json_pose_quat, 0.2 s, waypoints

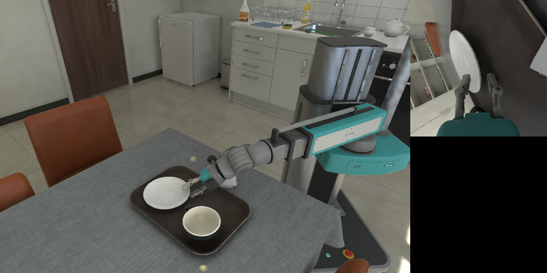R 282 -686 31, 0 -80 -60, -1 60 -80, 30. Camera 951 -692 655, -85 7 -53, 7 100 1
{"arm": {"position": [0.282, -0.686, 0.031], "rotation": [0.001, 0.004, -0.895, 0.446], "gripper": 0.030}}

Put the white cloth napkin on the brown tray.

{"arm": {"position": [0.281, -0.678, 0.031], "rotation": [0.001, 0.004, -0.895, 0.447]}}
